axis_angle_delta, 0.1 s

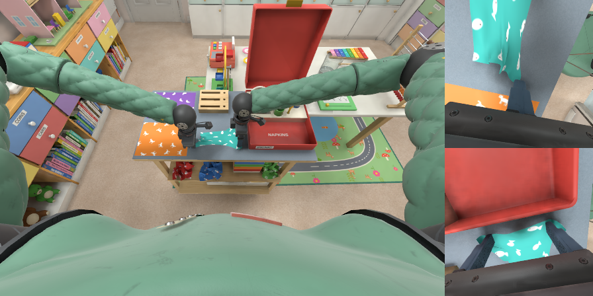R 580 -79 773, 0 0 -100, -100 1 0, 95. L 524 135 773, 1 -1 -100, -100 1 -1, 0. Base. Head 0 60. Camera 128 0 1456, 49 0 -87, 0 -100 0

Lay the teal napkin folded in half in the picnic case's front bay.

right position: 0.0 0.0 -0.4; rotation: -0.37 0.34 -0.87 0.2; gripper: 9.6
left position: -1.3 0.1 -0.3; rotation: 0.59 0.80 -0.07 0.5
